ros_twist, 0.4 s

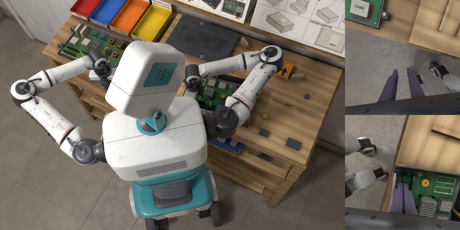R 306 -179 44, 0 0 -100, 86 -51 0, 3. L 421 169 107, -1 0 -100, -25 -97 0, 26. Base. Camera -433 -78 1448, 45 1 -89, -18 -98 -10

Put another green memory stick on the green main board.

right_twist: {linear: {x: -0.001, y: -0.002, z: 0.000}, angular: {x: 0.00, y: -0.01, z: -0.01}}
right_gripper: {position: 0.018}
left_twist: {linear: {x: 0.000, y: 0.000, z: 0.000}, angular: {x: 0.00, y: 0.00, z: 0.00}}
left_gripper: {position: 0.026}
cmd_vel: {linear: {x: 0.000, y: 0.000}, angular: {z: 0.000}}
